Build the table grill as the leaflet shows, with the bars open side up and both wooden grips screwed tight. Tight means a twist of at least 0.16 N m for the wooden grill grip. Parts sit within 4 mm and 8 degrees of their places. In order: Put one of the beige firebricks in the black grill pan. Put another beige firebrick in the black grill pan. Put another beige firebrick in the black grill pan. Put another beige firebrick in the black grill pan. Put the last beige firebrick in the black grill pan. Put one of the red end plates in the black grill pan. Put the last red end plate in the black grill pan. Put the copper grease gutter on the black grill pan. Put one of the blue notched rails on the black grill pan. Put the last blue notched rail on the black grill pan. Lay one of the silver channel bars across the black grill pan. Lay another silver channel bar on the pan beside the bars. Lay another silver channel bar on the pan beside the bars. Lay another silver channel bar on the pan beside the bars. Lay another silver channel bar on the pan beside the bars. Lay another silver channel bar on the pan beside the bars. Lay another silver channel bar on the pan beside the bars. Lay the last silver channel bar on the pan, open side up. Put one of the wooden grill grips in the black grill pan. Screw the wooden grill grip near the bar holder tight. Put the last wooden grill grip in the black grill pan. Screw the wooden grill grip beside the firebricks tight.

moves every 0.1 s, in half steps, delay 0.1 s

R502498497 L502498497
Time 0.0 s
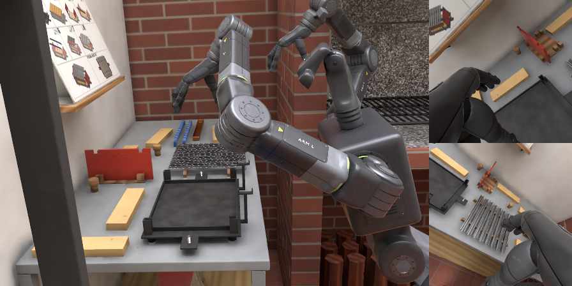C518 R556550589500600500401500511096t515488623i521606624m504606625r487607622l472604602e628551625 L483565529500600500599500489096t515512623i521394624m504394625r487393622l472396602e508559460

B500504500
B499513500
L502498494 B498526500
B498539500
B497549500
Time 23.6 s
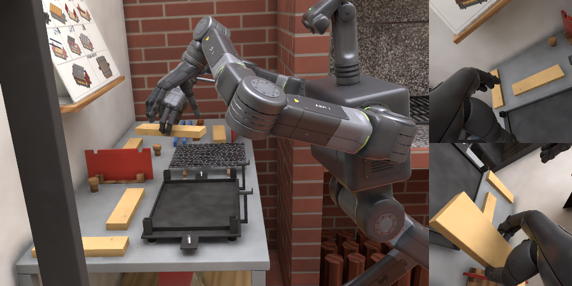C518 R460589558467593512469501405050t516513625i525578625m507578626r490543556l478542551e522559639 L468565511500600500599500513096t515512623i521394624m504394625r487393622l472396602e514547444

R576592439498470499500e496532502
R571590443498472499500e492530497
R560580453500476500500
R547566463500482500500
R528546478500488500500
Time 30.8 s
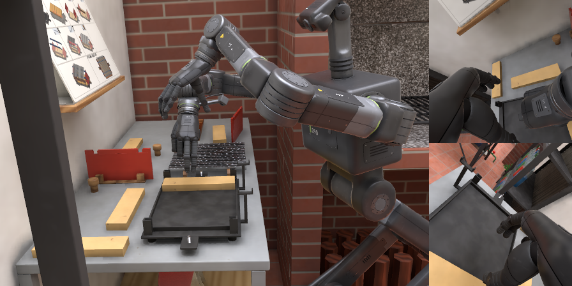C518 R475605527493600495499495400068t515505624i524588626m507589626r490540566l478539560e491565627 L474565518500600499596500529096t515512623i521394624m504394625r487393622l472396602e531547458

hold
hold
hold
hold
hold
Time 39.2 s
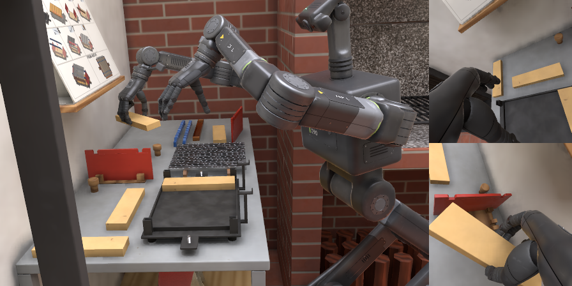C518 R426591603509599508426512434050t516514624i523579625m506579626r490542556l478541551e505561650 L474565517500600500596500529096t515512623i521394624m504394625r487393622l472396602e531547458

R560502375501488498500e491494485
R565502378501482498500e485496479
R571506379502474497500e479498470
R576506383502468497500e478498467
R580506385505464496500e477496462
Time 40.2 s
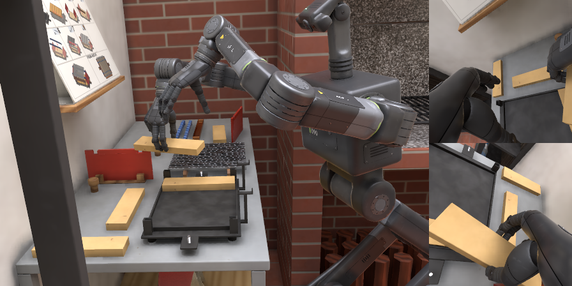C518 R459597548507598517464519409050t515514624i524579625m507579625r490543556l478541551e495558634 L474565517500600500596500529096t515512623i521394624m504394625r487393622l472396602e531547458

R576546406504464498500e473516431
R569560416504466498500e477522436
R558564435503472499500
R542554453503480499500
R526540474502488501500
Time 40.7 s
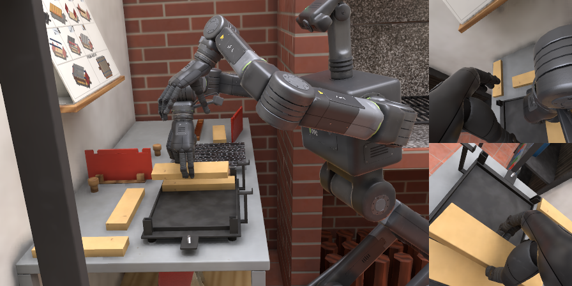C518 R476612527503597523492523403050t515514624i524579625m507579625r490543556l478541551e489563616 L474565516500600500596500529096t515512623i521394624m504394625r487393622l472396602e531547458

R515524488
R504508498500498500500
R503498499
hold
hold
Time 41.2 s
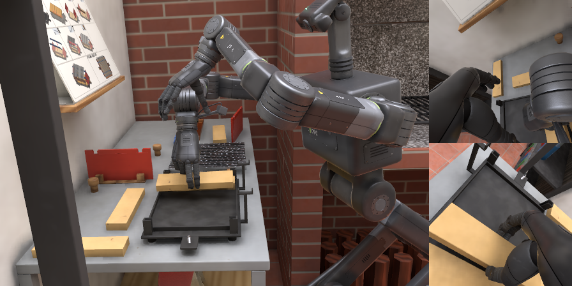C518 R477616526502597523495524403050t515514624i524579625m507579625r490543556l478541551e488565614 L474565517500600500596500529096t515512623i521394624m504394625r487393622l472396602e531547458

hold
hold
R502496501
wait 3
R506500502499500502500
R509506501500500504500
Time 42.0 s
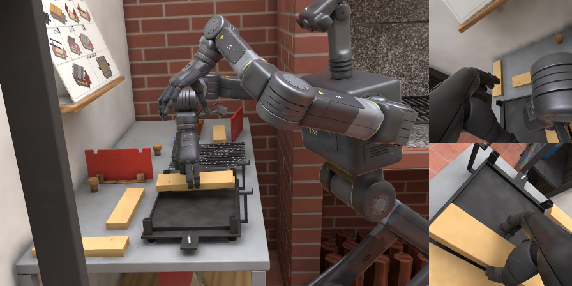C518 R477616526502597523495523403050t515514624i524579625m507579625r490543556l478541551e488565615 L474565517500600500596500529096t515512623i521394624m504394625r487393622l472396602e531547458

R511512502500500504500
R510516504500500504500
R508520503
R504518500
R503514499
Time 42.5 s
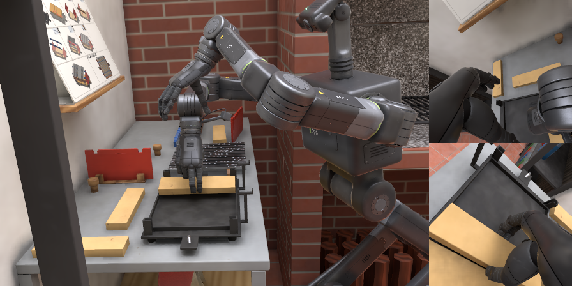C518 R479621527500597523494523403050t515514624i524579625m507579625r490543556l478541551e488568616 L474565517500600500596500529096t515512623i521394624m504394625r487393622l472396602e531547458

R501508498
R503502499
hold
hold
hold
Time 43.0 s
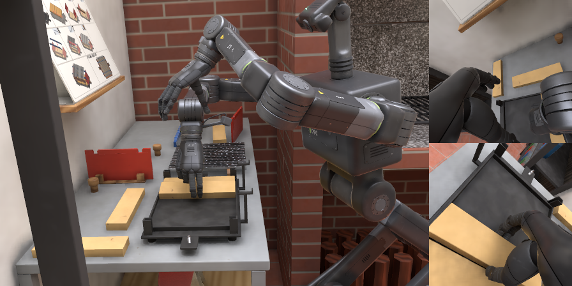C518 R479623527500597523495523403050t515514624i524579625m507579625r490543556l478541551e488569616 L474565517500600500596500529096t515512623i521394624m504394625r487393622l472396602e531547458

R503498499t501518497i500492499m499489497
Rt501500500i500499500m500499500
Rt500499500i500501500m500501500
Rt500499500i500502500m500502500
Rt500499500i500503500m500502500
Rt500494500i500506500m500505500r500498502l500499501
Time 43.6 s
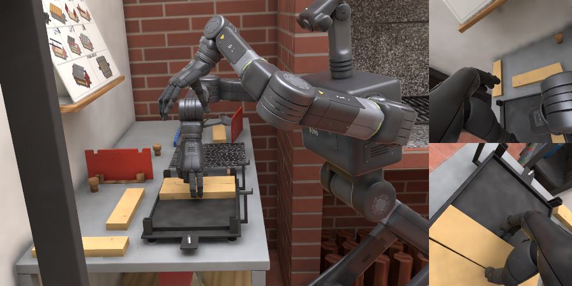C518 R479623527500597523494522403054t515512624i524581625m506581626r490543556l478541551e488569616 L475565517500600500596500529096t515512623i521394624m504394625r487393622l472396602e531547458

Rt500492500i500508500m500508500r500499504l500499503
Rt500495500i500505500m500505500r500497505l501498506
Ri500501500r500499506
hold
R502498501t500501500r500501503l500500502
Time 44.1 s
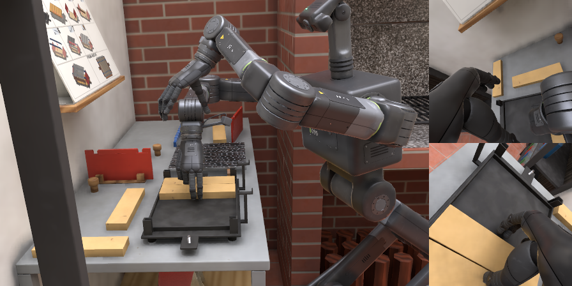C518 R479623527500597523495523403067t515505625i524588625m506587626r490540562l479539556e488569616 L474565517500600500596500529096t515512623i521394624m504394625r487393622l472396602e531547458

R501498506r500500502l500500502
R502498508r500500502
R504498509r500500502l500500502
R504496509e502494508
Re501492506
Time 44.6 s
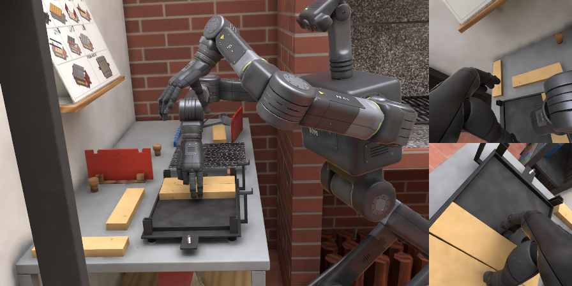C518 R479623529500597523495523403066t515506624i524587625m506587626r490540566l478539560e489568618 L474565517500600500596500529096t515512623i521394624m504394625r487393622l472396602e531547458

R501496503
R502498501
hold
R502498501
Rm500499499
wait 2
R501494498t500499500i499500500
R502492497
R502488497m499500500
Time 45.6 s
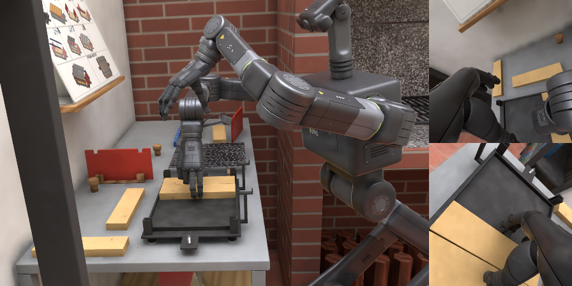C518 R479623529500597523495523403067t515506625i524588625m506588625r490541566l478539560e489568618 L474565517500600500596500529096t515512623i521394624m504394625r487393622l472396602e531547458

R501484498
R503476499i501500500m500501501
R503468499
R503460499
R503458499
